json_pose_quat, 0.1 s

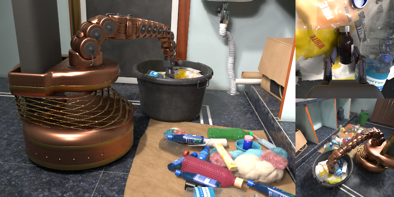R 442 595 212, 9 -6 -99, -52 -86 0, 48. Camera 498 -1346 808, -10 93 -36, 99 11 2
{"arm": {"position": [0.442, 0.595, 0.212], "rotation": [0.015, 0.962, -0.267, 0.052], "gripper": 0.048}}

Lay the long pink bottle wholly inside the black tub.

{"arm": {"position": [0.441, 0.595, 0.232]}}
